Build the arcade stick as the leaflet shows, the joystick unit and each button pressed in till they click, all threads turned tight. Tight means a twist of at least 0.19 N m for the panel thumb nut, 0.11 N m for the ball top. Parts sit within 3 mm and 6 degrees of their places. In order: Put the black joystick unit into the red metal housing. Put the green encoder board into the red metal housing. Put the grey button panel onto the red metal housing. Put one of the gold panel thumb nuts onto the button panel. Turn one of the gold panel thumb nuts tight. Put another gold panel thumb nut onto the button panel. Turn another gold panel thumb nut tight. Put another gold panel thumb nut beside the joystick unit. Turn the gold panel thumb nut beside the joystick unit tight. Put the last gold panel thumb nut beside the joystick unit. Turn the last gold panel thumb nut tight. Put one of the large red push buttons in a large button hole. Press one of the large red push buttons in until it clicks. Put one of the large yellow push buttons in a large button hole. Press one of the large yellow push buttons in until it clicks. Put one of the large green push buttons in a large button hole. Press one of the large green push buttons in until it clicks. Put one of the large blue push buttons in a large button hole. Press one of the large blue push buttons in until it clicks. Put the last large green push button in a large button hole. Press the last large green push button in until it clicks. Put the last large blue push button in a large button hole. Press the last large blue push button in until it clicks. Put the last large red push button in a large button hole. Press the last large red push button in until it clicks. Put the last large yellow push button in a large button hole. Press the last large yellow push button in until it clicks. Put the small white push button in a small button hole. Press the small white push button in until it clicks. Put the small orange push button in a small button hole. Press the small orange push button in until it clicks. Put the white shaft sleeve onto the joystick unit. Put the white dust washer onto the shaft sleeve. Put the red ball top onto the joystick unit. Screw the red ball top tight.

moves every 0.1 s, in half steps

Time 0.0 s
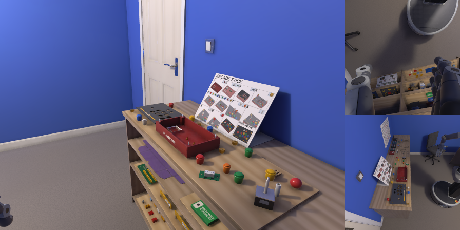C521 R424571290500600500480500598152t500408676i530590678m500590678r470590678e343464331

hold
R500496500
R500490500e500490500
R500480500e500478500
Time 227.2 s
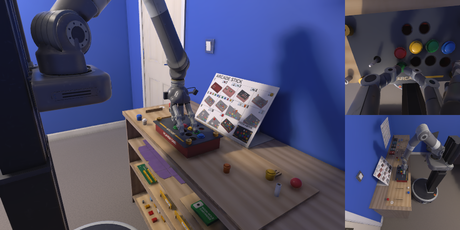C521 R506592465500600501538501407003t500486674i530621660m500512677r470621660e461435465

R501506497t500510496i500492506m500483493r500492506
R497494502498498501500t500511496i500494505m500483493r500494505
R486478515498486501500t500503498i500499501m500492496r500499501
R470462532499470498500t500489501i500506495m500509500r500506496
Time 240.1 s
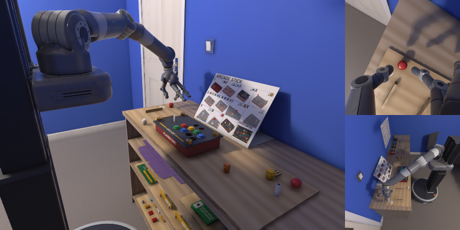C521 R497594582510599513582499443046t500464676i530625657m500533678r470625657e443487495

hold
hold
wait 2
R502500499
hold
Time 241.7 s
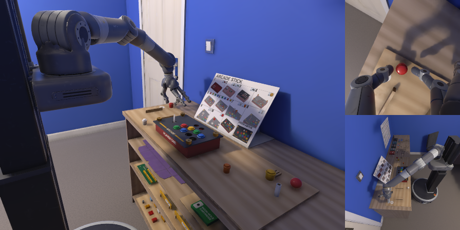C521 R498604581510599514582500443044t500465676i530625657m500533678r470625657e445494495

R498510501t500506500
Rt500506500m500495500
R500502500t500505500m500496500
Rt500505500m500495500
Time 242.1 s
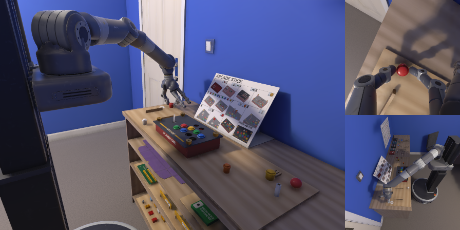C521 R498605582510599514582500443032t500472676i530625657m500527678r470625657e445495495

Rt500501500m500499500
Rt500504498i500498502m500494498r500498502
Rt500507497i500494505m500489496r500493506
R501500497t500510497i500493506m500485495r500493506
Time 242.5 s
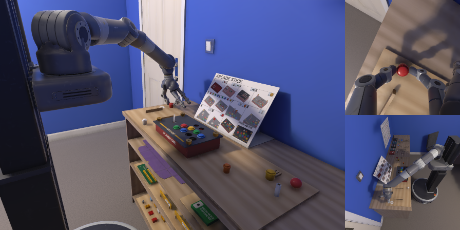C521 R498605582510599514582500443029t500473676i530623659m500526678r470622659e445495495

R501490495i500492506r500492506
R503478489500496500500i500492506r500492506
R505462469500486500500i500492506r500492506e485436498
R509450445500478500500i500492505r500492505
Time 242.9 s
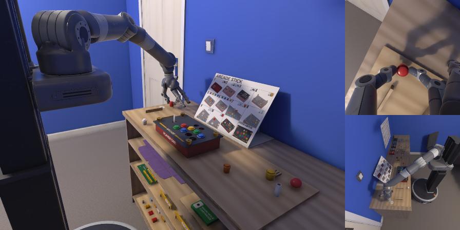C521 R498601578509599515585500447028t500474676i530613666m500525677r470613667e443487495

R512442427500472500500i500492505r500492505
R514440415500468500500i500492505r500492505
R514440410498466501500i500492505r500492505
R513440408498464501500i500492504r500492504
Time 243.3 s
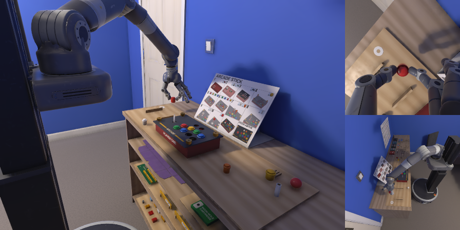C521 R501588561506598517595500469028t500474676i530603672m500525677r470603673e445461488

R517446408498464501500i500493503r500495502
R518454405497464502500
R517470401497462502500i500497502r500497501
R518484398498460501500
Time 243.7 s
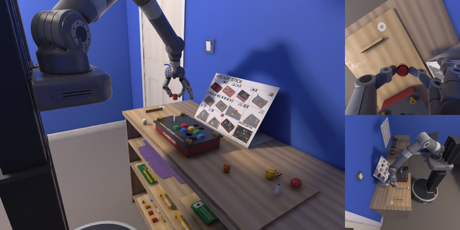C521 R504578540501598518600499497028t500474676i530596675m500525677r470597675e453443475

R520494394498458501500
R521498392498458501500
R519500393498458501500
R519500395498458501500
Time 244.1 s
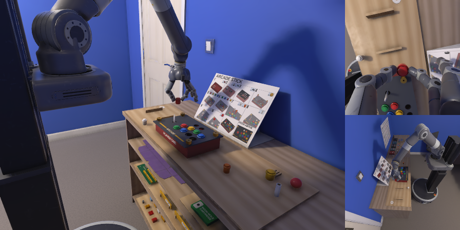C521 R508578516496598517596499529028t500474676i530595677m500525677r470595676e464434461

R518500394498458504500
R518500394499458503500
R519500393498458501500
R519500393498458501500
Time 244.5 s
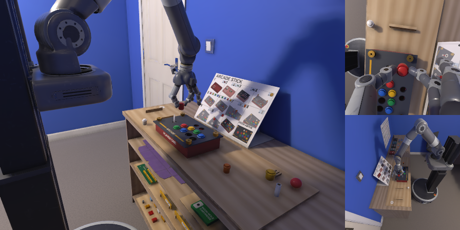C521 R512578492490598515581499559028t500474676i530595677m500525677r470595676e474429447

R518500394498458501500
R518502394498458501500e524492446
R517506396498460501500e524496451
R516512399498460501500e528500453
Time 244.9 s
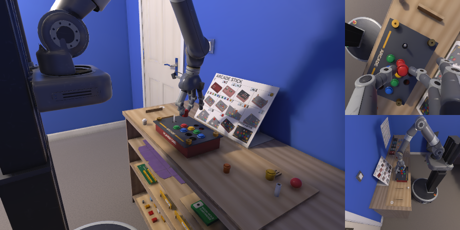C521 R516578469486598511558499581028t500474676i530595677m500525677r470595676e480427434

R516526406498462501500e535510460
R513538417498468501500e539520467
R509534441500478500500e530520477
R505524462500486500500
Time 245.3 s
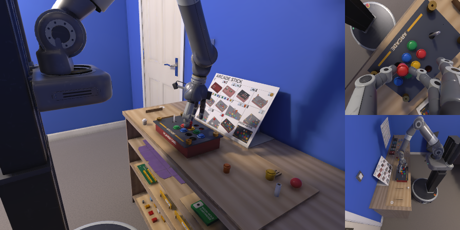C521 R518585451484598507537500593028t500474676i530595677m500525677r470595676e488430426

R503512482
R500504496497498499500
hold
R501498502
